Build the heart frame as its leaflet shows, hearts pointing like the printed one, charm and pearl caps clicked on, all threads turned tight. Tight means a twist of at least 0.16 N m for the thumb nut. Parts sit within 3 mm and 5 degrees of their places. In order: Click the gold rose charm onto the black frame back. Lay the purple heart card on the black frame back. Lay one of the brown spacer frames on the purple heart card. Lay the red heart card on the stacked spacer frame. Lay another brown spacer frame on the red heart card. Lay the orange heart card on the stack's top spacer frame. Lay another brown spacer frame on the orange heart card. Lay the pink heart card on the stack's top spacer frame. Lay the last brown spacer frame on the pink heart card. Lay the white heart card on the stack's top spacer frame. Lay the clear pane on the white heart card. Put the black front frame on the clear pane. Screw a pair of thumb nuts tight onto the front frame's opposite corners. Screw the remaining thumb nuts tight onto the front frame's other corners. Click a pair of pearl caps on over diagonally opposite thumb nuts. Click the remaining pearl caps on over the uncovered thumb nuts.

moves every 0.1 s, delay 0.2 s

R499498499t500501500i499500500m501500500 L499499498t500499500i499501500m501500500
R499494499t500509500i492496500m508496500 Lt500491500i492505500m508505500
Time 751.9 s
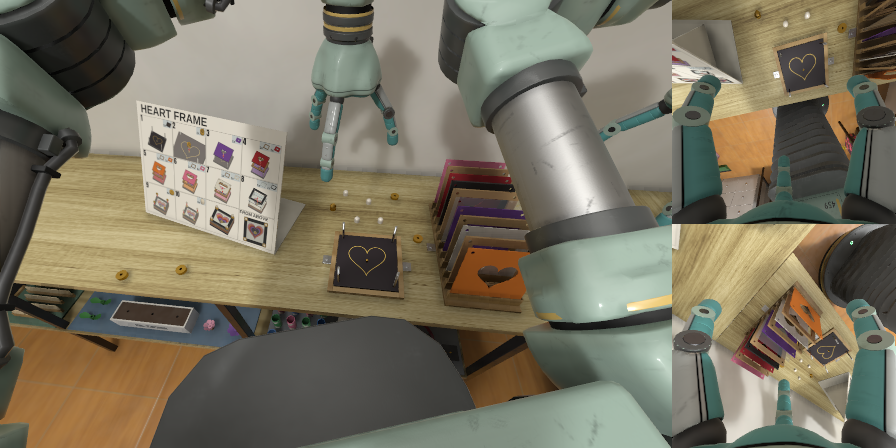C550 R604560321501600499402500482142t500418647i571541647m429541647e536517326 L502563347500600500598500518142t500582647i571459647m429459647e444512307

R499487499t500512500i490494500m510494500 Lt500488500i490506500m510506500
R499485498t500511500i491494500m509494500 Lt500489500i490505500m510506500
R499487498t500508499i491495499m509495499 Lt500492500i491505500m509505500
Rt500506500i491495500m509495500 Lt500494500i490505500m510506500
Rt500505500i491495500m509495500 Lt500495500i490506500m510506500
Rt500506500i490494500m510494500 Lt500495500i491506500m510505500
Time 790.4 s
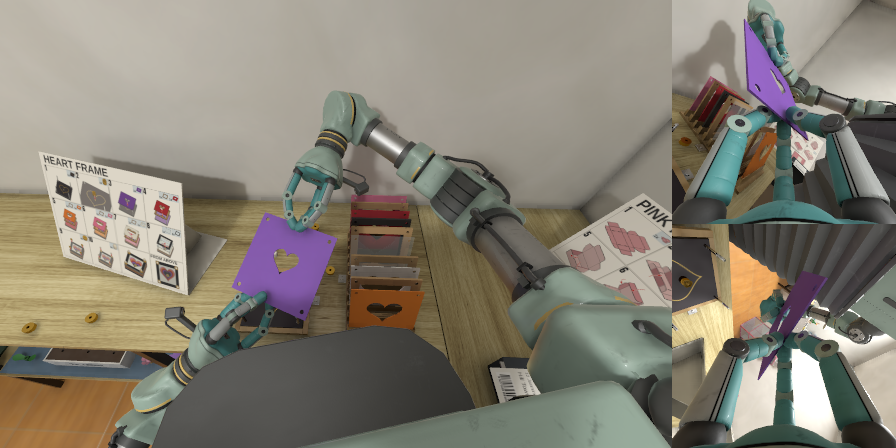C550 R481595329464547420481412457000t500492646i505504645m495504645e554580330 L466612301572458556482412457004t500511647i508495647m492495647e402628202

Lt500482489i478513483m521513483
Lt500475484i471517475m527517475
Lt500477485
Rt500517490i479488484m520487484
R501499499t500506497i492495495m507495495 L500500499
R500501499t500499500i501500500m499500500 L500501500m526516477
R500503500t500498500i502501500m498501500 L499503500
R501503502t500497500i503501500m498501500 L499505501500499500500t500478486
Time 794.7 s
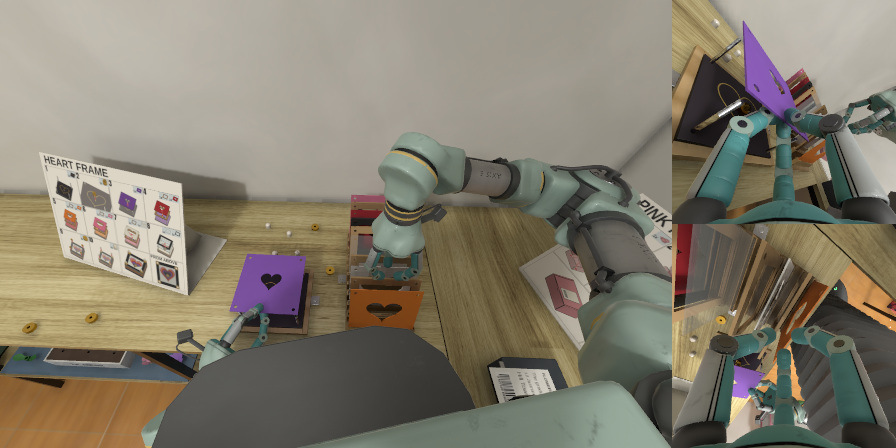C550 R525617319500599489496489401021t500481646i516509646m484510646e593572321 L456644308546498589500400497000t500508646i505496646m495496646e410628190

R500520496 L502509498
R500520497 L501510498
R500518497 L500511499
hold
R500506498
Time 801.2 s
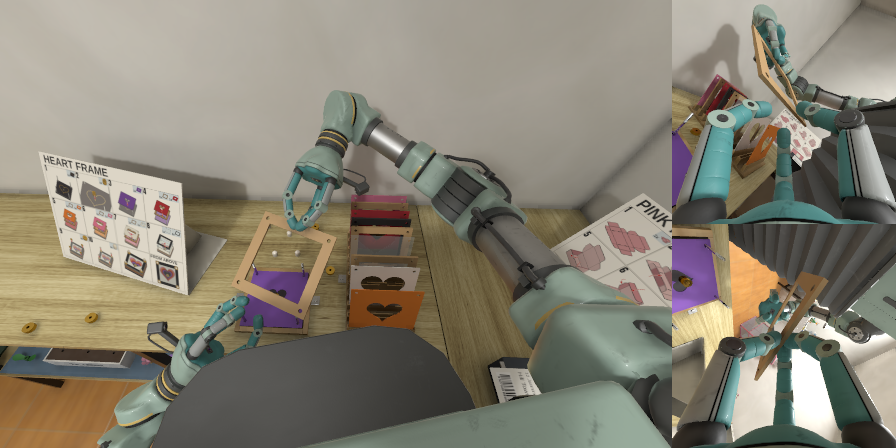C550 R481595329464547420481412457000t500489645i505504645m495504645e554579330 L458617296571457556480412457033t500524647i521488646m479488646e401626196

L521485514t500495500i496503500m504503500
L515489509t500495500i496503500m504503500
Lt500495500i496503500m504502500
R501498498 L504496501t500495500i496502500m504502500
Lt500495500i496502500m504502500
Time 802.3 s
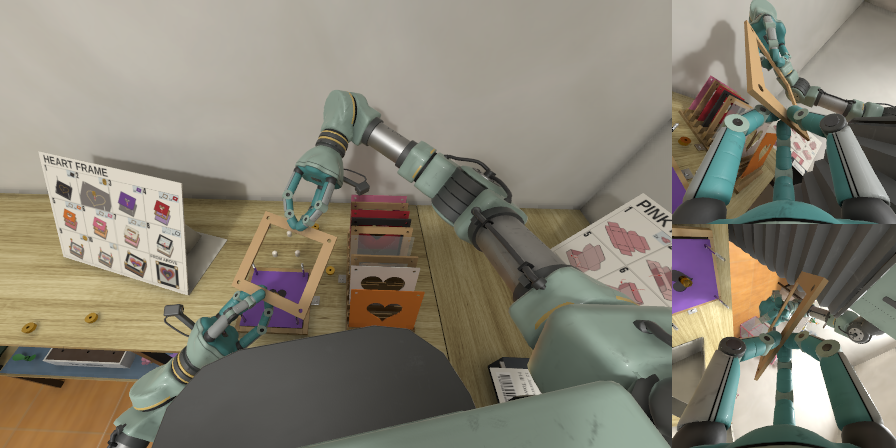C550 R481594329464547420481412457000t500489645i505504645m495504645e554579330 L465612302572458555481411458008t500513648i511494647m491494648e403629202

Lt500479488i476514484m521514483
Lt500474483i473517477m526518476
R501499499t500517491i480488485m520488484 Li476517479
R501500499t500506497i493496495m507495495 L500500499i477517480
R501501499t500499500i501500500m499500500 L500502499i475516478m524518478
R500503500t500498500i502501500m498501500 L499503500
R501503502t500497500i503501500m498501500 L499506501499500501500
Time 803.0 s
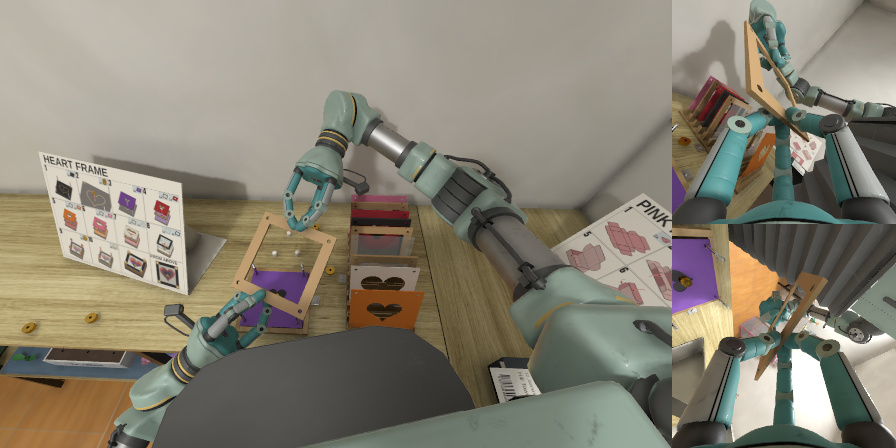C550 R481595329464547420481412457001t500488646i506504645m495504646e554579330 L465612302572458555481411458000t500510646i505495645m495495645e403629202

R507497512502500500500t500497499i503502499m497502499 L497511502496497501500
R515490524504499499500t500494500i507504501m492504500 L496518502493494502500e500498493
R524491530510497498500t500493500i507504501 L494523503490491502500e503498488
R531497530516494496500m493503501 L494526503489490503500m526517477
R535504528520492495500t500501501i503501501 L493526503488489503500
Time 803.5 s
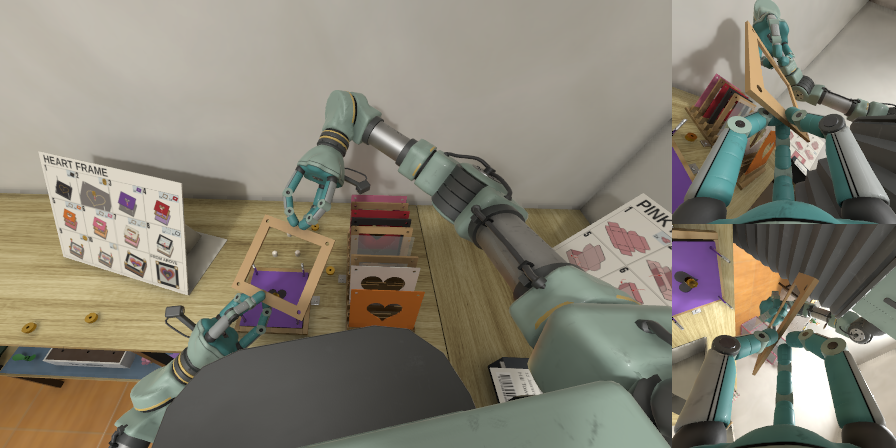C550 R483595332464548420481412456011t500482646i510507645m490506645e554577330 L464615302571461558482410460000t500510646i505495645m494495645e403629201

R537508526523491494500 L493527503488489503500
R538510526524492494500t500503500 L493526504488489503500
R538510525524491494500i501500500 L493527504488489503500
R538510524524491494500 L493527504488489503500
R537511524524491494500e521488498 L493527504488489503500
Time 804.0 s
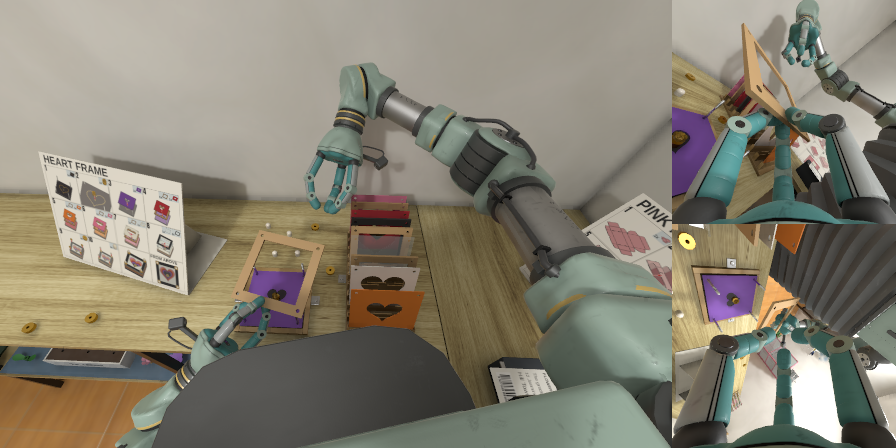C550 R495597344474568431481427435022t500480647i516509646m484509646e559563333 L461626304563473572490404473000t500510646i505495645m495495645e405628195

R537511524524491494500e522492497 L494526504488489503500
R537511524524492495500e524493497 L494525504489489503500
R537510524524491495500e527491495 L494524503490490503500
R537510524524491494500e527493494 L495522503491491502500
R537511524524491494500 L496515502
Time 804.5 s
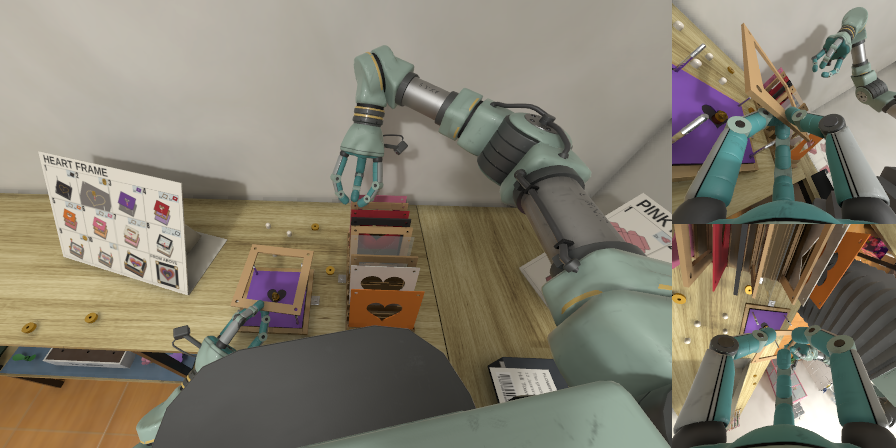C550 R510602354487588454485452413022t500481646i517509646m484509646e568557332 L458637307553487584497401487000t500510646i505495645m495495645e409628191

R536514523524492494500 L498508501496497501500
R530526520520493495500
R523538515515495496500
R514534509509497498500
R507522504
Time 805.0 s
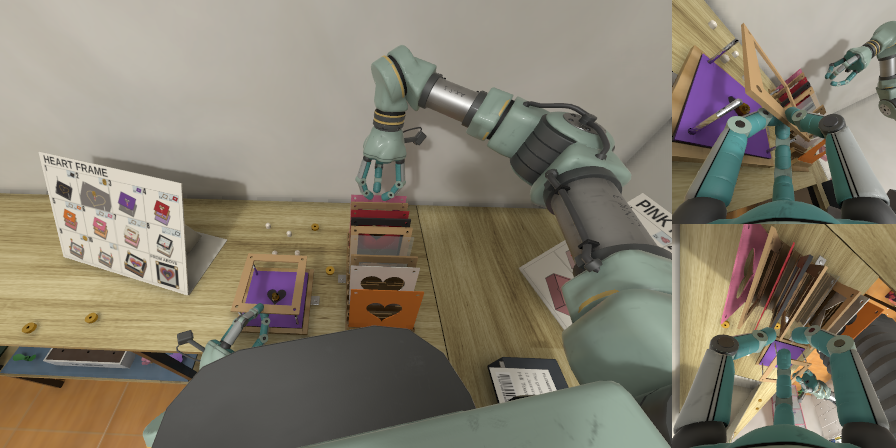C550 R524608365497598482493482402022t500481646i517509646m484509646e579557330 L456644308546496588500400495000t500510646i505495645m495495645e411629190

hold
hold
hold
hold
hold
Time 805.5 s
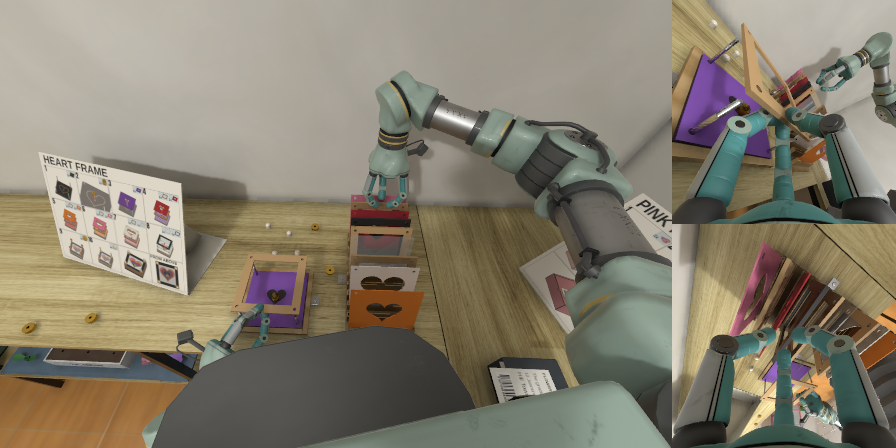C550 R527617367499599490496490401022t500481646i517509646m484509646e582562328 L456644308547496588500400496000t500510646i505495645m495495645e411629190

hold
R500506498t500501499i498499499m502499499 L500502498500499500500
R500514497t500506498i493496497m507496497 L499504498500498500500
R501519497t500502499i497499499m503499499 L499507498
R501520497t500505498i493496497m507496497 L500508498
R500519497t500497502i503502502m497502502 L501510499
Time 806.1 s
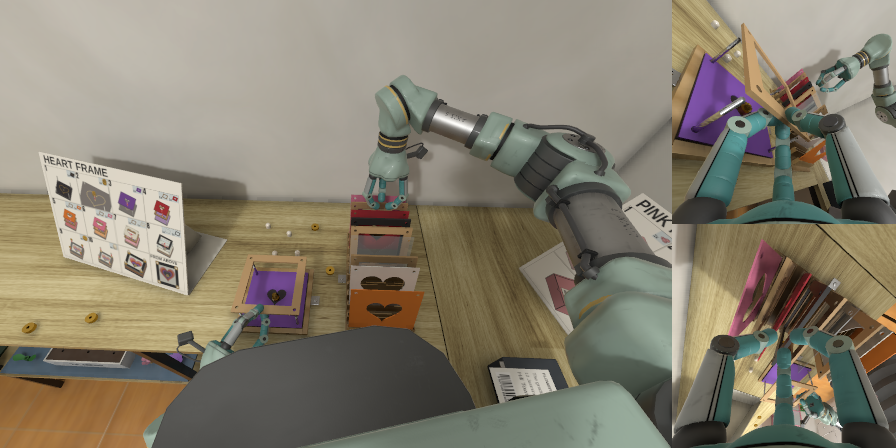C550 R527620367499599489496489401014t500484645i513507645m487507645e582563328 L456644308546496589500400496000t500510646i505495645m495495645e412629190

R500517497t500501500i498499499m502498499 L501511499
R500512498t500497502i504502503m496502503 L500508499
hold
Ri503502502m497502502
hold
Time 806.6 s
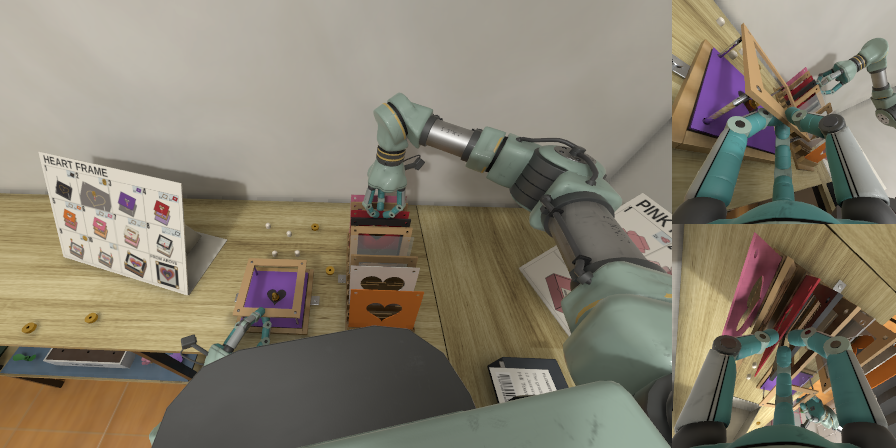C550 R527627366499599489496489401014t500484646i513507646m487507646e582567327 L456648308545496589500400496000t500510646i505495645m495495645e415630189

hold
Rt500504500i496498500m504498500 L500503499497500500500t500481489i481513485m520513484
Rt500505500i495497500m505497500 L500508499493501500500t500493497i493505496m507505496
Rt500505500m505497500 L500512500490501500500t500501500i501500500m499500500
Rt500505500i495497500m505497500 L500514499489501500500t500502500i502499500m498499500
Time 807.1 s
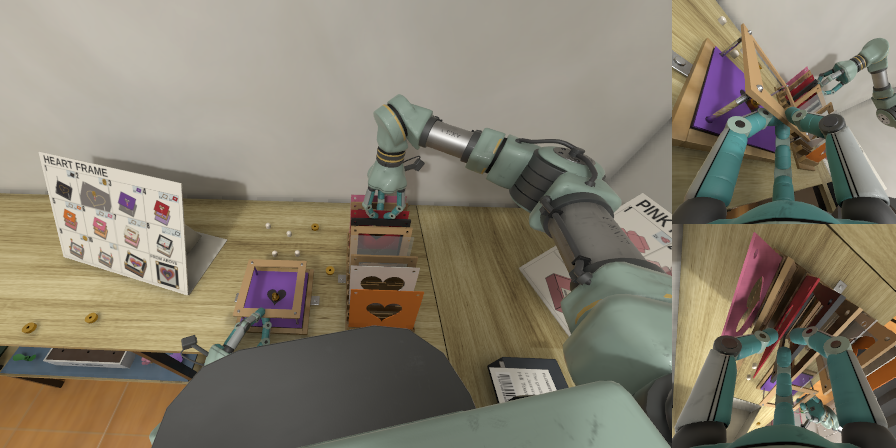C550 R527627366499599490496490401015t500484647i513508647m487508647e582568327 L456649308545497589500400497001t500510646i505495645m494495645e415630189

Rt500505500i495497500m505497500 L500514500488500500500t500502499i503498500m498499500
Rt500505500i495497500m506497500 L499514498489500501500t500502499m497499500
Rt500502499i498498498m503498498 L496510491492500501500
R500499498t500510494i488492491m513492491 L492506483
Rt500519488i477486482m522486481 L489502476i501500500m498499500
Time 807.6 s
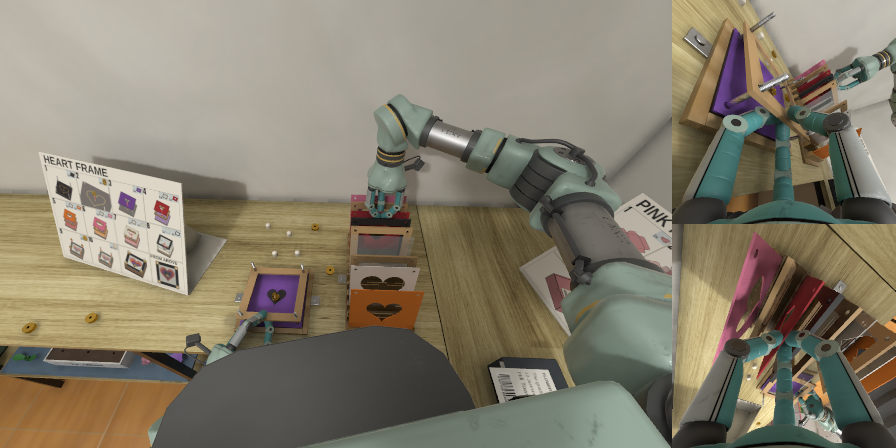C550 R527627366499599490496490401003t500490648i508505648m493505648e582568327 L456655308546510588500401511008t500514646i508493645m491493646e408628192

R500496499t500524484i472483476m527483476 L488499474498500500500
R500482502m527483475 L490494479496500500500i503500501m498500500
R499467505m527484476 L493488487492500500500i503500501m498500500
R498453506 L498481498490500500500i503500501
R497448505 L504478508488500500500t500501500
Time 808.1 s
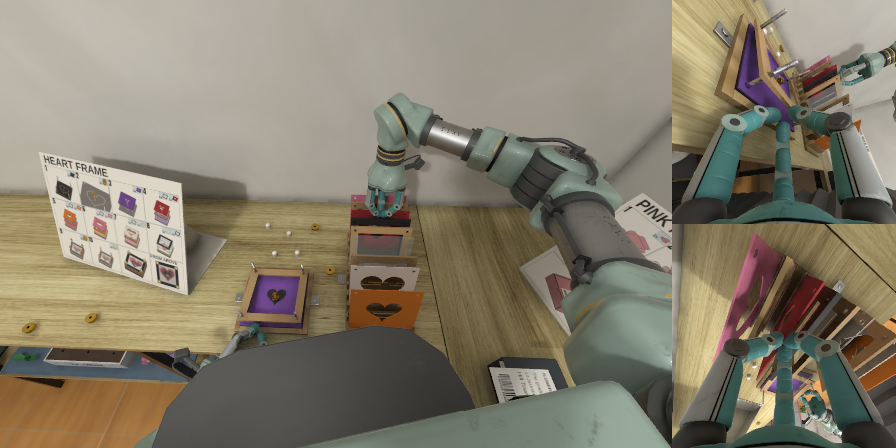C550 R527625367499599489496489401000t500491646i505504646m495504646e582567328 L452656300546515588501401516011t500515646i510493646m489492646e404624186

R496445504 L512481519
R495444502 L519489526i501500500
R495444502 L519500522
R495444500 L515510514
R492448498498500500500e486469503 L509515505
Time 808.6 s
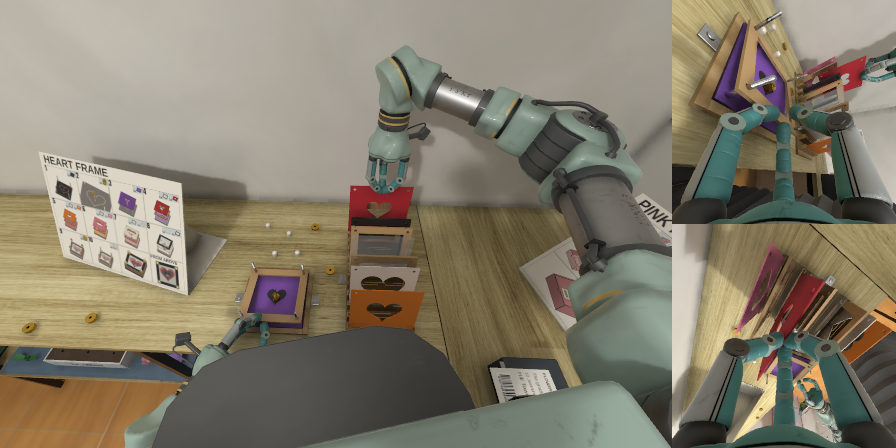C550 R526606369499599490496490401000t500492646i505504646m495504646e581555329 L455650305546525586500404527014t500516646i512493646m488492646e391619196

R488453494496501501500 L504515501
R482464488491503502500 L501511500
R478474482487505503500 L499504499
R475487478484506503500 L492490493505501500500
R476496477484506503500 L487478488510500500500i501498501m499500501
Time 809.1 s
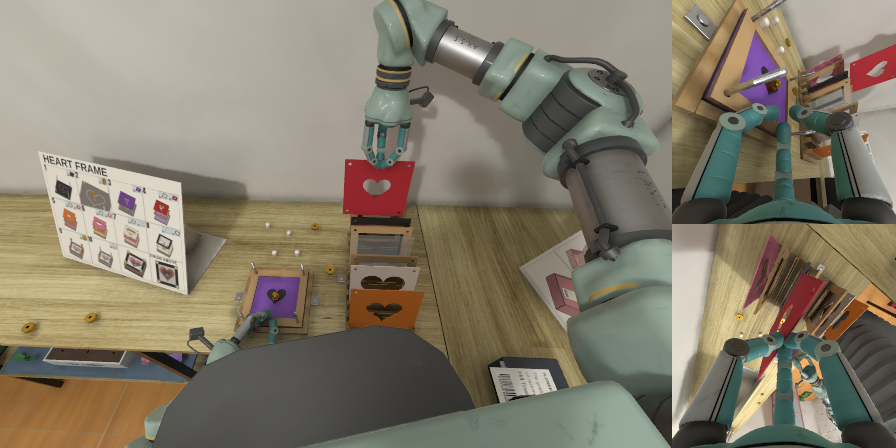C550 R522588367498599485494485401000t500492646i505504646m495504646e576543331 L458654308546525585500404528013t500516646i512494646m488492646e394623200

R482500482488504503500 L487477487511500500500
R490501488
L497492495
hold
R500499499
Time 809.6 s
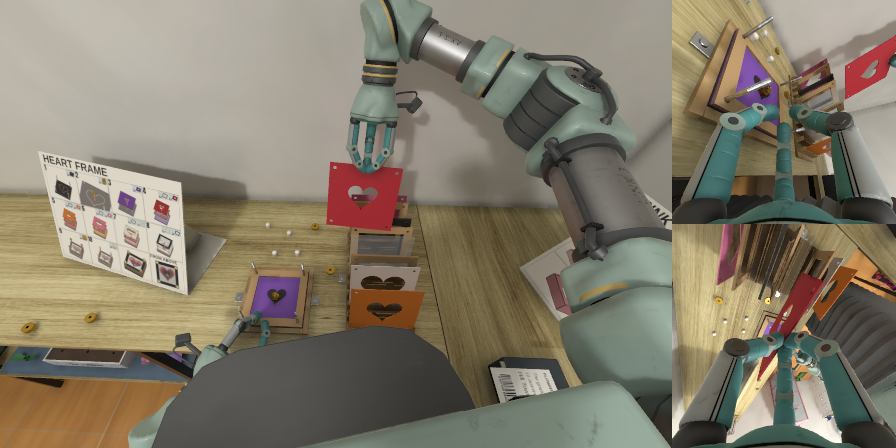C550 R514586360493595469489469406000t500492646i505504646m495504646e570543332 L455649304546517587501402519015t500516646i513493646m487492647e396622193

hold
hold
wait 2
R500499498
hold
hold
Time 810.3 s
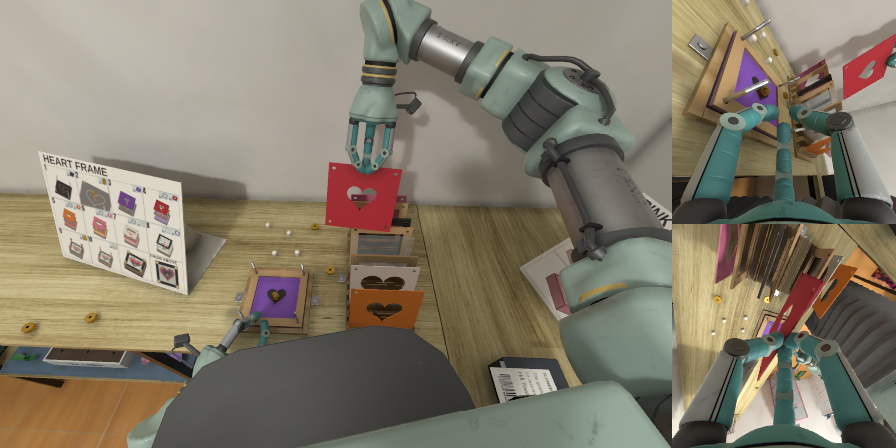C550 R514586360493595469489468406000t500492646i505504646m495504646e570543332 L454648304546516588501402518015t500516646i513493647m487492647e397622192

hold
R491501489493503502500 L501488497506504499500t500504500i504498500m496498500
R480504480486505503500 L502479495512507497500t500509500i508495500m492496500
R471507472480507505500 L503471492517510496500
R468509468478508505500 L503468491520511495500
R467509467477508505500 L504467491521512495500e511504497
R467509466477508506500 L504466491521512495500
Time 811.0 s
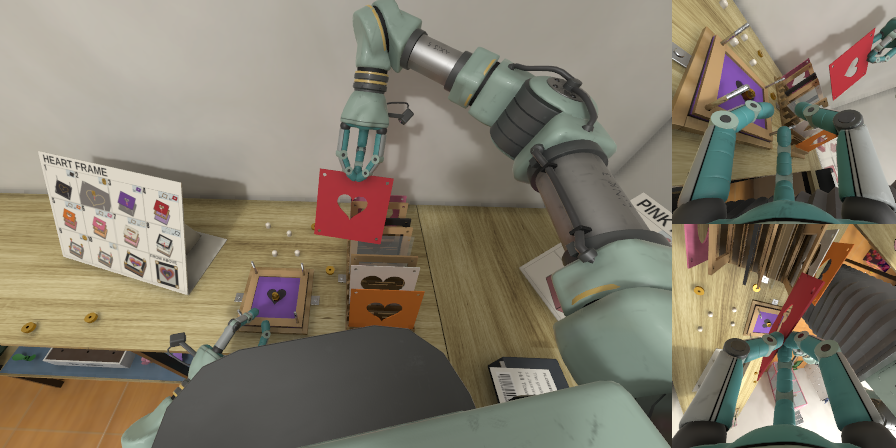C550 R508588355488589457486455412000t500492646i505504646m495504646e567546333 L455642303552505585499400507030t500524646i519488646m480489647e399622190

R466509467477508506500 L504465491521512495500
R467509467477509506500 L503465491521511495500
R467509467476509505500e481546496 L503465491521511495500
R467509466476509506500 L503466492521511495500
R467509466476508506500 L504466492521512495500
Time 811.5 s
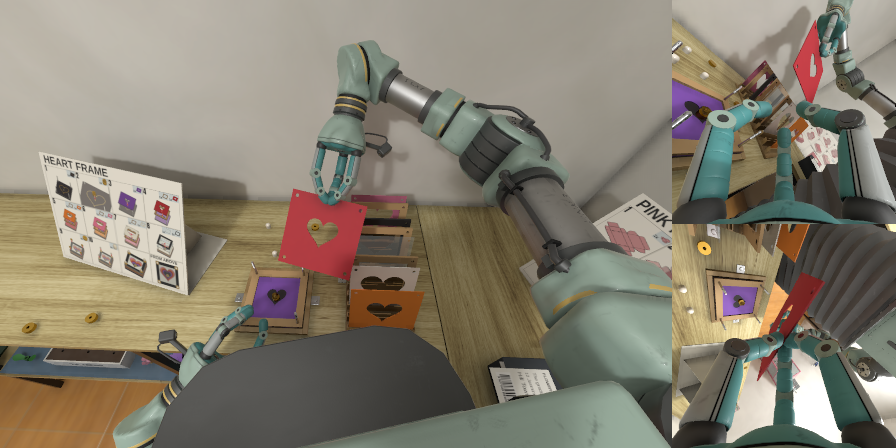C550 R494591342476572434481430431000t500492646i505504646m495504646e560559333 L457630300564479574491402480033t500524646i521488647m479488647e402624190

R469509467478508506500 L504467493520511495500
R477506476484506504500 L503475494515509496500
R487503485
hold
hold
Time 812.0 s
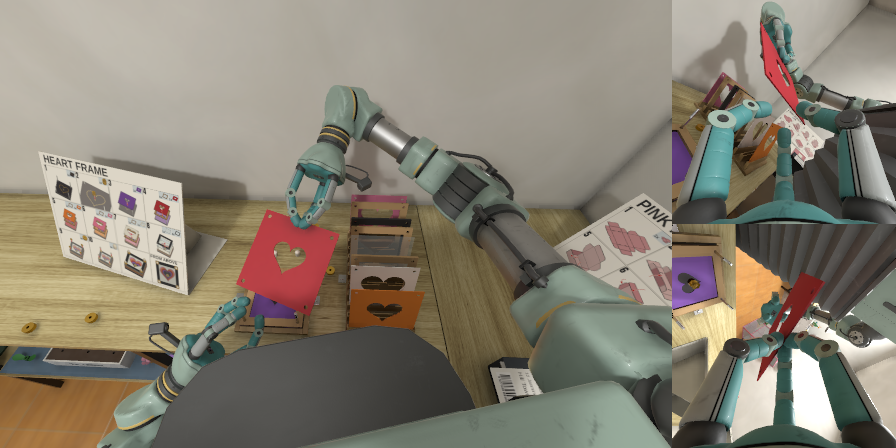C550 R482594330465549420480413455000t500492646i505504646m495504646e555578330 L458617297571459557481411459033t500524646i521488647m479488647e403627195

hold
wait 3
L502499499
hold
hold
L509494506500499501500t500495500i496503500m505503500
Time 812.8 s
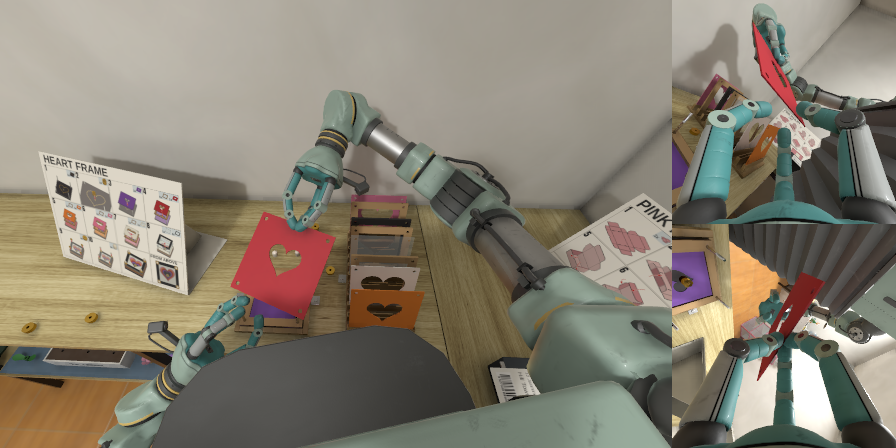C550 R481595329464547420480412457000t500492646i505504646m495504646e554580329 L458616296572457555480412457033t500524646i521488647m479488647e402627196

L516489511500499502500
L521485515t500495500i496503500m505503499
L520484513t500495500i496503500m506503499
L515488509t500495500i496502500
L509492504500500501500t500495500i495502500m504502500
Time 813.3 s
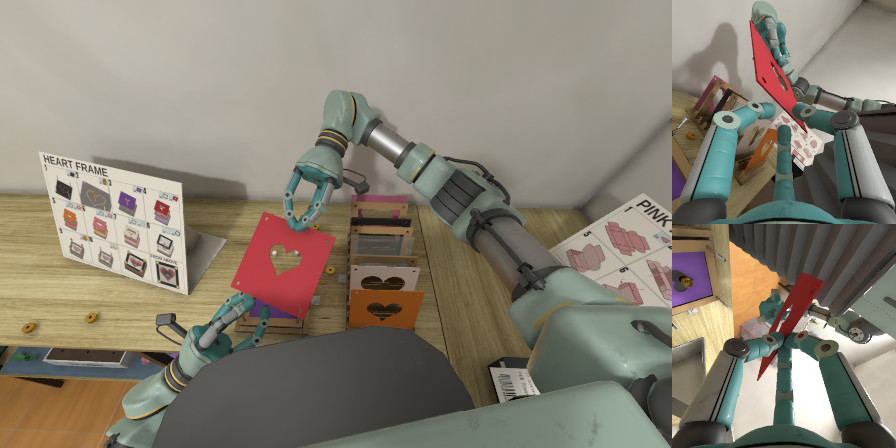C550 R481594329464547420480412457000t500492646i505504646m495504646e554580329 L463614300572458556482412457022t500519646i517490647m484491647e403628199

Lt500495500i495502500m504502500
Lt500495500i495503500m504502500
Lt500495500i495503500m504502500
L500499499t500495500i495503500m504502500
Lt500501500i495503500m504503500
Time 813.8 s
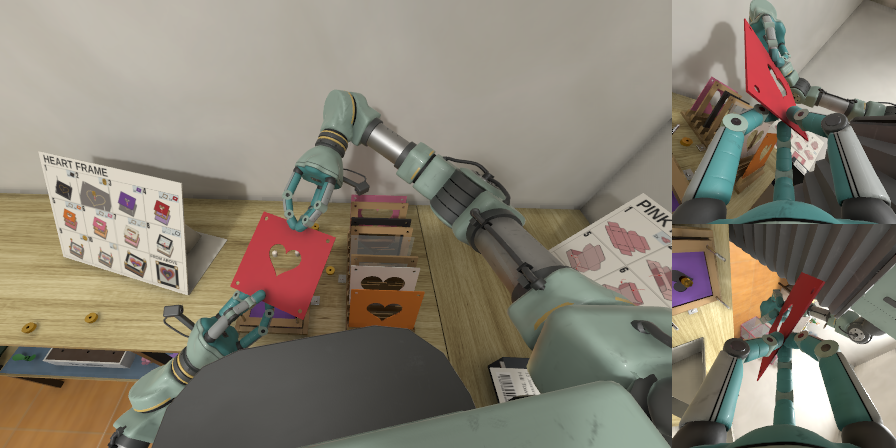C550 R481594329464547420480412457000t500492646i505504646m495504646e554580329 L466612301572459556482411457008t500511647i510494647m490494646e404629201

Lt500501500i500501500m505503500
Lt500498499i498502499m503503499
Lt500487494i488507492m510506493
Lt500479489i476514482m521513483
Lt500475484i470518474m528517475
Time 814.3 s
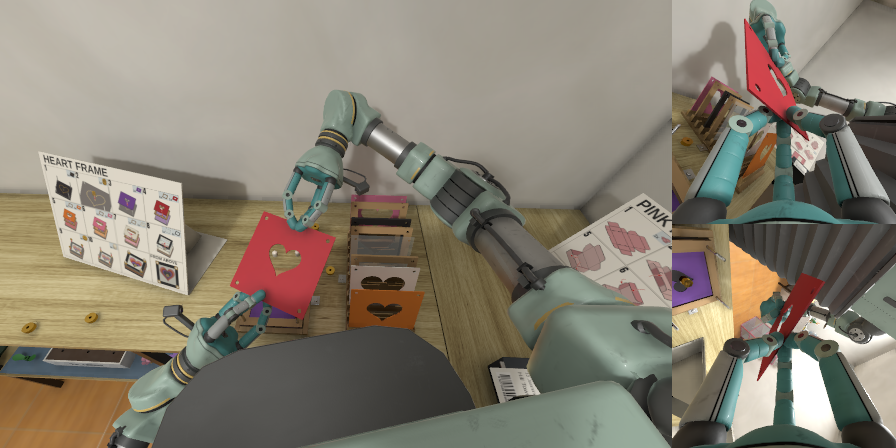C550 R481594329464547420480412457000t500492646i505504646m495504646e554580329 L465612301572459556482411457003t500511647i508495648m493496647e404629201

R501499499t500517490i479487484m521487484 L501499499
R501500499t500506497i492495495m508495495 L501500499
R500501499t500499500i501500500m499500500 L500501499i472517475
R500503499t500498500i502501500m498501500 L499503500
R500503501t500497499i502501499m497501499 L499506501500499500500
R507497511501499500500t500497499i503502499m497502499 L497512502497497501500
R516491520504498499500t500491500i508504500m492504500 L496518503493494502500
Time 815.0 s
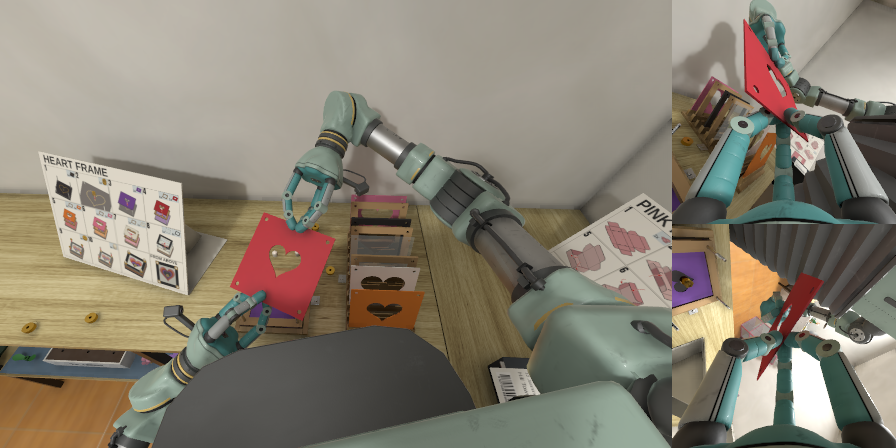C550 R481595329464547420480412457002t500489647i507505646m493505646e554580329 L465612301572459556482411457000t500508646i505496646m495496646e404629201

R525492519510496498500i508504501m492504501 L494523503490491502500
R531498510516495496500t500495501 L494525503488490502500
R535505501520493495500t500500501 L494526503487489502500
R536508496523492495500t500501500m498501500 L494526504487489503500
R536510495524491494500 L493526504487489503500
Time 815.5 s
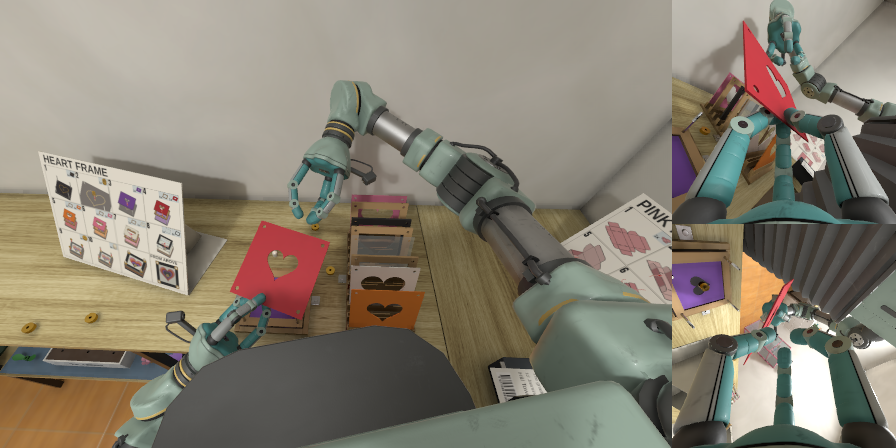C550 R487594334467554423480416450020t500480646i515509646m485509646e556573331 L463619303568465564487408464000t500508646i505496646m495496646e406629197

R536510495524491494500m499500500 L493526504487489503500
R536511495524491494500e531492496 L493527504487489503500
R536511494523491494500 L493527504487490502500
R536511494523491495500i501500500 L493527504488490502500
R536511494523492495500 L493526504488490502500
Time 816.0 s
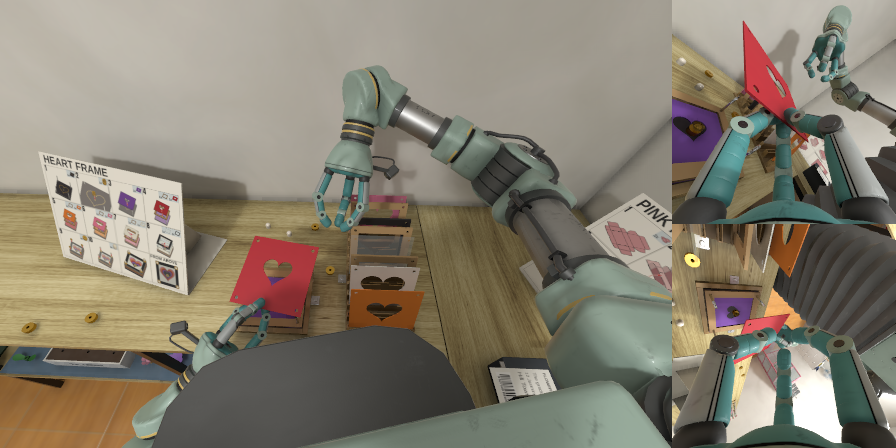C550 R501599334480577440482437425022t500481646i516509646m483510646e569569331 L460630305559480578494402479000t500508646i505496646m495496646e409629192

R536510494524492495500 L494524504489491502500
R535511494524491494500 L495521504490492502500
R535511493524491494500 L496515502493494502500
R534514494523491494500
R529526495519493495500
